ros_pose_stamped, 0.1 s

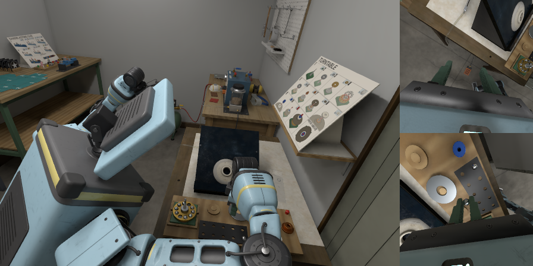R 510 -264 105, 0 0 -100, -89 -46 0, 15. L 484 272 281, 38 -19 -91, -42 -91 1, 65. Base. Camera 26 -570 756, 58 64 -51, 77 -63 8
right_pose: {position: {x: 0.5104, y: -0.2643, z: 0.1054}, orientation: {x: 0.854, y: -0.521, z: -0.001, w: 0.001}}
right_gripper: {position: 0.0148}
left_pose: {position: {x: 0.4840, y: 0.2720, z: 0.2805}, orientation: {x: 0.953, y: -0.211, z: 0.212, w: 0.050}}
left_gripper: {position: 0.0647}
base: {forward: 0.0000, left: 0.0000, turn_left: 0.000}

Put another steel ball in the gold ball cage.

right_pose: {position: {x: 0.4872, y: -0.2204, z: 0.1144}, orientation: {x: 0.847, y: -0.532, z: -0.001, w: 0.001}}
right_gripper: {position: 0.0128}
left_pose: {position: {x: 0.4841, y: 0.2720, z: 0.2804}, orientation: {x: 0.953, y: -0.211, z: 0.212, w: 0.050}}
base: {forward: -0.0001, left: 0.0000, turn_left: 0.000}
